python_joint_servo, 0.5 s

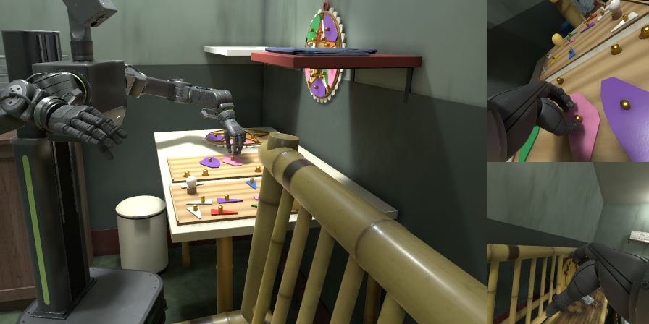R joints 113 125 -95 122 53 -37 61, 390 -577 258, 72 1 -69, 53 -65 54, 81, tips 13 -10 103, 18 89 104, 3 90 105, -11 90 102, -24 88 86. L joints 61 62 -68 115 74 -54 3, 490 185 46, 1 0 -100, -68 73 0, 22, tips 13 -22 105, 20 -57 106, 5 -57 106, -8 -33 55, -18 -33 50. Torso joints 574. Base. Camera 694 -1237 437, -11 95 -29, 99 12 1
right.servo_j([1.978, 2.183, -1.665, 2.123, 0.919, -0.650, 1.067])
right.gripper.move(0.081)
right.move_thumb(0.013, -0.010, 0.103)
right.move_index(0.018, 0.089, 0.104)
right.move_middle(0.003, 0.090, 0.105)
right.move_ring(-0.011, 0.090, 0.102)
right.move_little(-0.024, 0.088, 0.086)
left.servo_j([1.065, 1.086, -1.194, 2.002, 1.291, -0.946, 0.055])
left.gripper.move(0.022)
left.move_thumb(0.013, -0.022, 0.105)
left.move_index(0.020, -0.057, 0.106)
left.move_middle(0.005, -0.057, 0.106)
left.move_ring(-0.008, -0.033, 0.055)
left.move_little(-0.018, -0.033, 0.050)
torso.move(0.574)
base.move(0.000, 0.000, 0.000)

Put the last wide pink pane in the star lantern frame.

right.servo_j([1.978, 2.184, -1.668, 2.124, 0.916, -0.648, 1.069])
left.servo_j([1.047, 1.089, -1.242, 1.988, 1.259, -0.887, 0.056])
left.gripper.move(0.000)
left.move_thumb(0.013, -0.031, 0.105)
left.move_index(0.020, -0.046, 0.106)
left.move_middle(0.005, -0.046, 0.106)
left.move_ring(-0.008, -0.034, 0.055)
torso.move(0.575)
